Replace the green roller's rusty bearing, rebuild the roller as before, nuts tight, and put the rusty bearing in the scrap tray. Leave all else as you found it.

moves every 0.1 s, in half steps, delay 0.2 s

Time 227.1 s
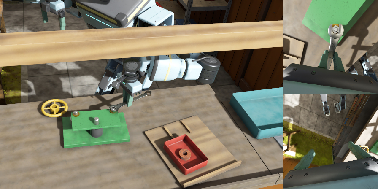C539 R416685586501600500578499437110e359667625 L506726507500600500442500582018e581682517

L507500487499518502500
L505498486498518499500
L505498486498518499500
L505498486497518500500
L505500486497518500500
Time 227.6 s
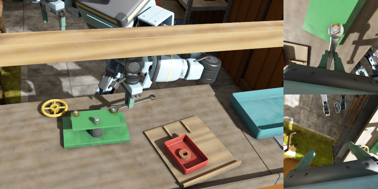C539 R416685586501600500578499437110e359667625 L507726504500600501456499590018e582681518

L503498485497518500500
L503498485500518500500
L502498487500518500500
L502498487497518500500e503490500
L501500486497518500500
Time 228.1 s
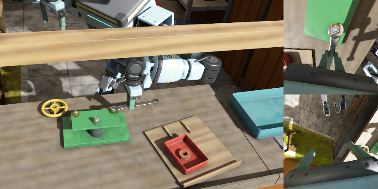C539 R416685586501600500578499437110e359667625 L508726502500600501472499596018e583681518

L501498486499518502500
L501498486499520502500
L501498486497520500500
L501498486497518500500
L498498486499518502500
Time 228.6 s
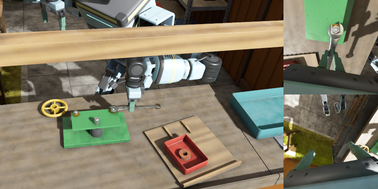C539 R416685586501600500578499437110e359667625 L509726499500600501488499599018e583680518

L498498486499518502500
L498498486497520500500
L498498486497520500500
L496498485499518502500
L496498485499518502500
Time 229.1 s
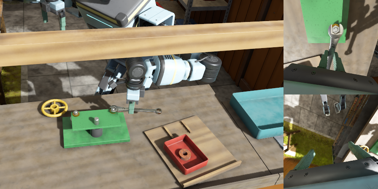C539 R416685586501600500578499437110e359667625 L510726496500600501504499600018e582681518

L496498485499520502500
L495498486497520500500
L495498486497518500500
L493500485499518502500
L493500485499520502500
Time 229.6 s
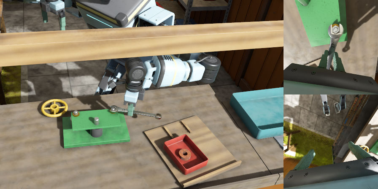C539 R416685586501600500578499437110e359667625 L509726493500600501521499598018e581681517

L493498485499520502500
L492498487498520499500
L492498487498518499500
L492498487499518502500
L491500486499520502500
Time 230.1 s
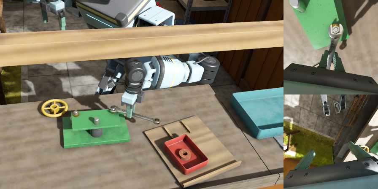C539 R416685586501600500578499437110e359667625 L509726490501600501537499593018e580681516

L489498487499520502500
L489498487499520502500
L489498487499520502500
L488498486499520502500
L498500499500500500500
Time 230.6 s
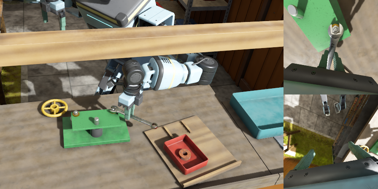C539 R416685586501600500578499437110e360667625 L508726487501600501551499586018e578681515

hold
hold
hold
hold
L500500497
L506500499500496500500
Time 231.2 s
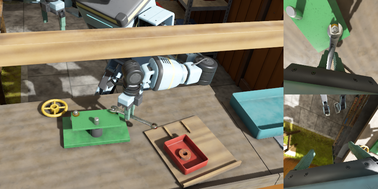C539 R416685586501600500578499437110e359667625 L508726487502600502552498585018e578682515

L516500502500490500500
L533500499500492500500
L540496496
L535480496
L531462495498498499500
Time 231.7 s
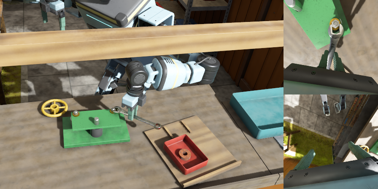C539 R416685586501600500578499437110e359667625 L512726487501600502548498588018e580681517

L537458497498484499500
L553462501500466500500
L585480505499442502500
L616498507499420502500
L626520510500410500500
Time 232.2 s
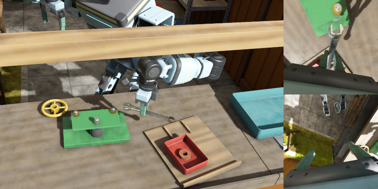C539 R416685586501600500578499437110e359667625 L524718486501600501531499595018e587679522

L623538507500412500500e558496586
L597564506500430500500
L562580503500454500500
L530582502500478497500
L507568500498494499500
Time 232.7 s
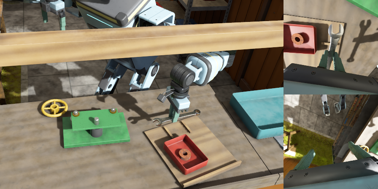C539 R416685586501600500578499437110e359667625 L554728488500600501460499592018e604678544

L500538500
L500512500
hold
hold
hold
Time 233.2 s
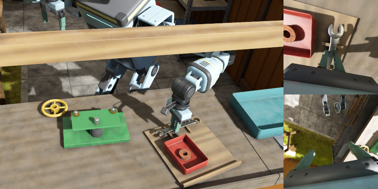C539 R416685586501600500578499437110e359667625 L556740488500600500455500589018e605677546

L498504499
L497508500
L497510500
L500510500
L500510500
L500512500
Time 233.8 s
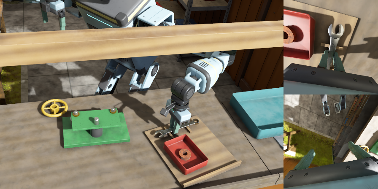C539 R416685586501600500578499437110e359667625 L556742488500600500455500589018e605677546

L500498500
hold
hold
hold
hold
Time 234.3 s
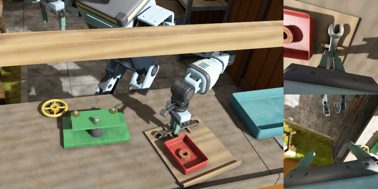C539 R416685586501600500578499437110e359667625 L556743488500600500455500589018e605676546

hold
L500500500500500500518
hold
hold
hold
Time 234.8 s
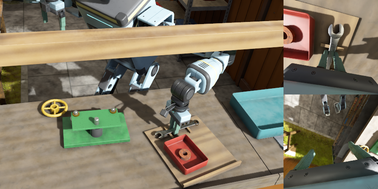C539 R416685586501600500578499437110e359667625 L556743488500600500455500589027e605676546

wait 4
L502500501
hold
hold
hold
L497468500500502500520
L488434503500506500500
